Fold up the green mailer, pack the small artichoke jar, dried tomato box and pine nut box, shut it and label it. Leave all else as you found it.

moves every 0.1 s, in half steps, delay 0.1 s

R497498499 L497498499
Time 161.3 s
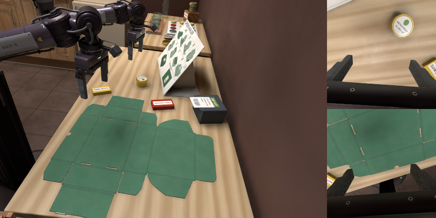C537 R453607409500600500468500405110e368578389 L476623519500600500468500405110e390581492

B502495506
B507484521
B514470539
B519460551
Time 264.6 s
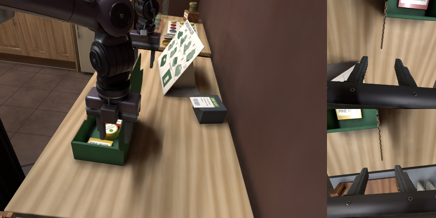C537 R480604350500600500600500490051e421510312 L490604454500600500400500510051e441510504

R503534544 L491534454
R503530542 L493530458501498502500
R499518526498500501500 L491516476
R496504508500500500474 L493502492500500500478
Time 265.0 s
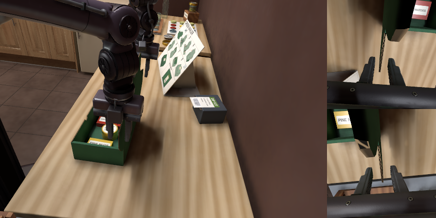C537 R481611358499600500600501491026e426515318 L489611445498600500400498508022e445514497

R494496502500500500500
R496496500
hold
hold
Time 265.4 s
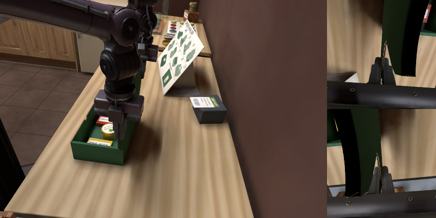C537 R481612359498600500600502491002e426515318 L488612444498600500400498508002e445514496

hold
R496498500500504500500 L496498500500496500500
R485500501500524500500 L485500499500476500500
R474502505499546498500 L474504499499454498500
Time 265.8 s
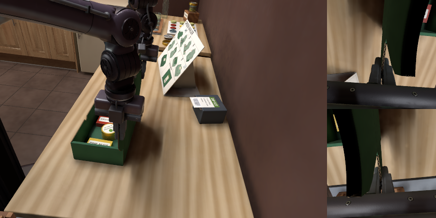C537 R481612359498600500600502490002e426515318 L488612444498600501400498507002e445514496

R469502509499556498500e494506489 L469504497499444498500
R468502512500560500500e497496499 L467504493500440500500e499512509
R470502516500562500500 L469504490500438500500e500500500
R473504519500562500500 L469504486500436500500e501492497
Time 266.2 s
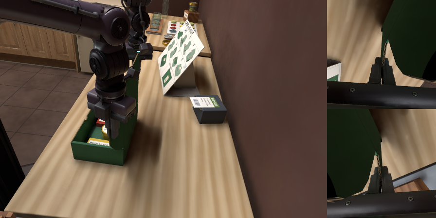C537 R476612361500600500588500452002e424516315 L483612443500600500405500468002e444516500

R474504522500562500500e503508501 L470504483499436498500
R475504524502560499500e505492507 L471504481499438498500
R476506528501560497500e505500509 L473506480499438496500
R477506530502560493500e505510507 L475506477498438494500
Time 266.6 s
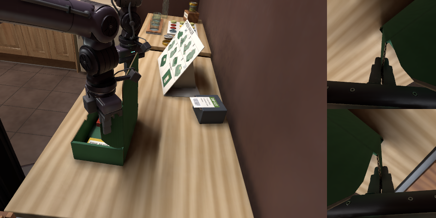C537 R471612365502600500556499417002e423516314 L477612439502600500431501428002e443516500

R480508531502560493500 L476508477495440493500
R483508530504560492500 L479508473495440491500
R481512529505556485500 L478512474493444486500
R480516527505548479500 L477516479492450479500
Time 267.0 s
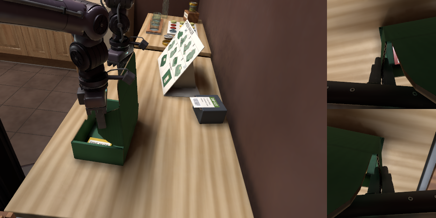C537 R467613371509600499512498401002e424519314 L472613434509600499471502404002e443519500

R475522520504534471500 L474522486491466471500
R471526515504522464500 L469526492491478465500e490552512
R470532511501512457500 L468532495493486458500e482586521
R469540509498504449500e477564483 L468540499494496449500e472596521
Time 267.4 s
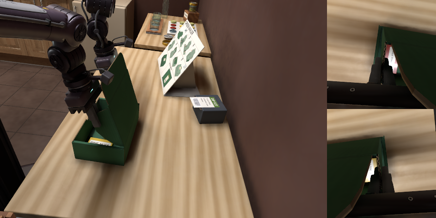C537 R462618376532595497484502401002e422525311 L467618431532595497499497400002e442527502

R470542507498500449500e466574477 L472540500496500450500e466576523
R476536505498498460500e478540487 L476532498497500458500e483532513
R482528503497498469500e507496508 L482524498499502468500e512484487
R491516499498500484500 L494512500500502483500e518476480
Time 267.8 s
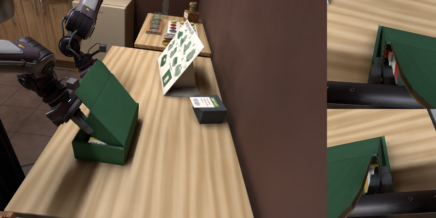C537 R457626377563577495483507402002e417536308 L461626431563577495500493400002e436542507

Le509488490
hold
L498498501501500497500
hold
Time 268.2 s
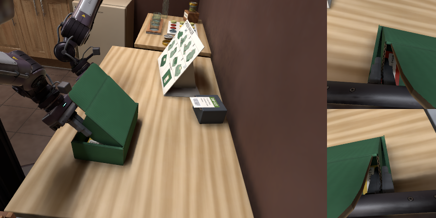C537 R456628377569572494483507402002e418535309 L460628431568573494499492400002e439539504

hold
L500498500499500498526
hold
hold
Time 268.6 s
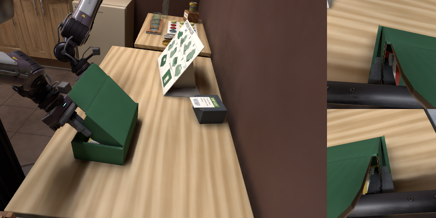C537 R456628377569572494484507402002e418535309 L460628431569572494499492400002e439538504

hold
L497498499
hold
L491500499
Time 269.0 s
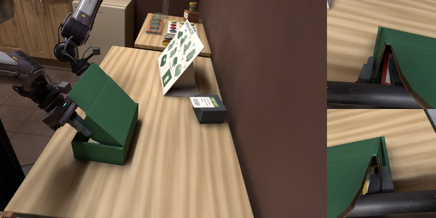C537 R456628377569572494484507402002e418535309 L461628431569572494499492400028e439538504

L466508500e489518506
L446516503502498499500e487530505
L462512529508492499500
L489502555515486499500
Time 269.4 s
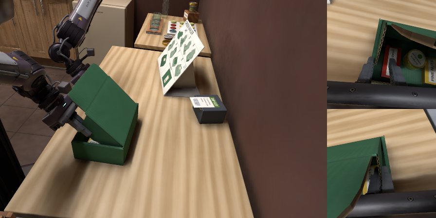C537 R456628377569572494484507402002e418535309 L454630431569572495500493400028e438542505

L506500590523480498500
L514500612530480500494
L530496591527514516500
L542492557521554533488e475408565
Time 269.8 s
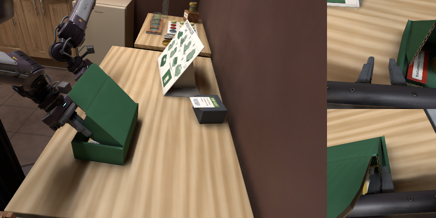C537 R456628377569572494484507402002e418535310 L454631449569571516513509401028e425549517

L550488531515576541500
L549488516510586545487
L555488505512590543500
L563488491513592536500
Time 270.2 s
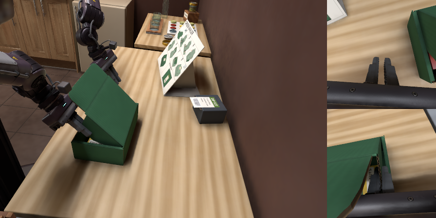C537 R456628377569572494484507402002e418535309 L465629458549587495458518411009e419530529

L577490467512592521500e560476454
L590494445510588505491e575484432
L591498430509580495500e576490418
L585498419507574491500e569494410
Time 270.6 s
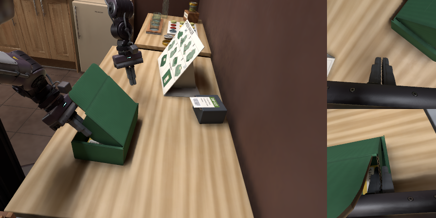C537 R456628377569572494484507402002e418535309 L483627452524595479409514461000e429524521

L556500404504554492500e561502407
L520504388502530495500
L494506381
L483508380499502498500
